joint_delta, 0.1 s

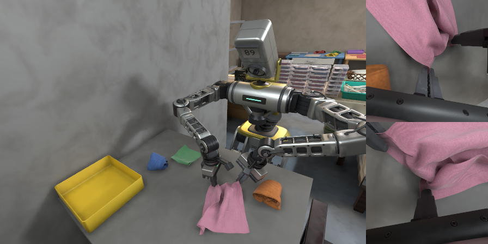R joints 86 15 -100 84 90 -75 -35, 454 -3 17, -2 9 -100, 97 25 0, 0. L joints 96 46 -112 119 85 -49 60, 390 88 41, 11 -38 -92, -25 -90 35, 2. Torso joints 332. Base. Camera 943 330 637, -63 -63 -45, -68 73 -8

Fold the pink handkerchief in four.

R495499498497496504499500 L500500500499501500499502 B500500500
